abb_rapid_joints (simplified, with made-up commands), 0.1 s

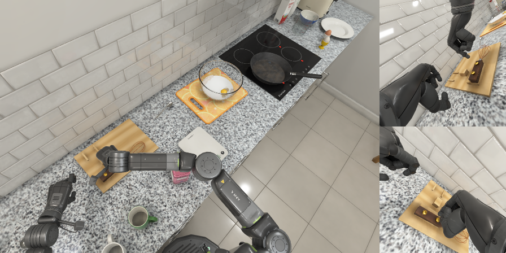R joints 104 -3 -95 54 74 -66 51, 631 94 116, 0 0 -100, 98 20 0, 0, tips 21 44 80, 18 48 125, 6 43 74, -10 40 66, -22 39 60. L joints 76 59 -66 92 90 -32 -9, 621 244 116, 41 -29 -86, -71 50 -50, 18, tips 17 -24 107, 17 -70 108, 6 -44 74, -10 -40 66, -21 -39 59. Torso joints 272. Base. Camera 195 91 1046, 37 -37 -85, -58 -81 10
T_ROB_R: MoveAbsJ [104.1,-3.0,-95.2,54.2,74.2,-66.3,51.0], v10, fine, tool0;
T_ROB_R: g_MoveTo 0.0;
T_ROB_R: Set_thumb [20.9,43.9,80.3];
T_ROB_R: Set_index [17.6,48.0,124.6];
T_ROB_R: Set_middle [6.0,43.5,74.1];
T_ROB_R: Set_ring [-10.3,40.3,66.1];
T_ROB_R: Set_little [-22.1,38.8,59.6];
T_ROB_L: MoveAbsJ [75.7,59.2,-66.3,91.8,90.0,-31.8,-9.5], v10, fine, tool0;
T_ROB_L: g_MoveTo 18.2;
T_ROB_L: Set_thumb [16.7,-23.9,106.7];
T_ROB_L: Set_index [16.8,-70.2,108.0];
T_ROB_L: Set_middle [6.0,-43.9,73.9];
T_ROB_L: Set_ring [-9.6,-40.5,66.0];
T_ROB_L: Set_little [-21.5,-39.2,59.4];
Set_torso [271.5];
Set_base [0.0,0.0,0.0];

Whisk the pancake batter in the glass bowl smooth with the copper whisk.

T_ROB_R: Set_thumb [20.9,44.0,84.4];
T_ROB_R: Set_index [17.1,52.6,125.6];
T_ROB_R: Set_middle [6.0,43.5,76.0];
T_ROB_R: Set_ring [-10.3,40.2,66.6];
T_ROB_R: Set_little [-21.9,38.8,59.6];
T_ROB_L: Set_thumb [17.1,-23.9,106.7];
T_ROB_L: Set_index [16.9,-70.4,108.2];
T_ROB_L: Set_middle [6.0,-44.0,74.0];
T_ROB_L: Set_ring [-9.6,-40.4,65.7];
T_ROB_L: Set_little [-21.0,-39.0,59.3];
